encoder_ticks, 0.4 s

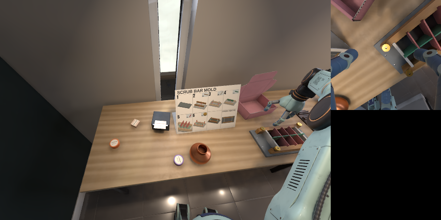R joints 31 48 55 4 70 113, 547 -340 195, 0 0 -100, -82 -57 0, 103, tips 0 -59 147, 52 30 147, -51 30 147. Torso joints 280. Base. Head 8 50. Camera 48 221 746, 64 9 -77, 14 -99 0
2406,2598,2678,2093,2842,3332,103,0,-59,147,52,30,147,-51,30,147,280,0,0,2048,2140,2616

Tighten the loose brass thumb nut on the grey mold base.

2407,2597,2671,2093,2853,3333,103,0,-60,147,52,29,146,-51,30,146,280,0,0,2048,2140,2616
